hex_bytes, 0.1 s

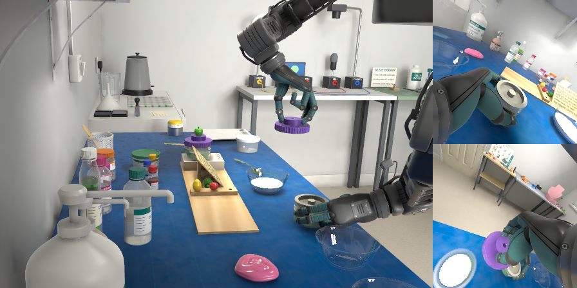R 203 215 1113, 0 100 0, 100 0 -6, 38, tips 16 19 124, 24 71 125, 7 72 125, -10 43 56. L 238 408 965, -59 46 67, 75 2 66, 71, tips 15 -6 124, 24 -91 125, 6 -91 125, -10 -43 56. Base. Camera 433, 1 25 97, 100 -3 0

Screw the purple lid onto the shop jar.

79D83280F8007F6668C2580080C7FA8007F47FA8008008008008008008008008008008008006B2800800800800800800800800800800800800800800800
